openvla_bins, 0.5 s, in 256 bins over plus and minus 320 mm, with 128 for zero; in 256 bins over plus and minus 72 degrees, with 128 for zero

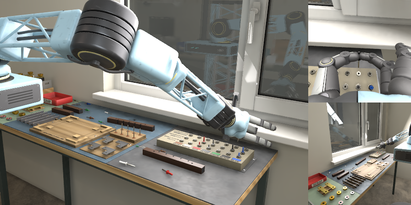R 327 101 1199, 49 26 83, 82 18 -54, 0, tips 0 -14 158, 30 106 170, 0 8 161, -30 106 171. Camera 509, 2 -96 -27

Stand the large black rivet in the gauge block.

124 133 123 131 129 126 1 128 128 128 128 128 128 128 128 128 128 128 128
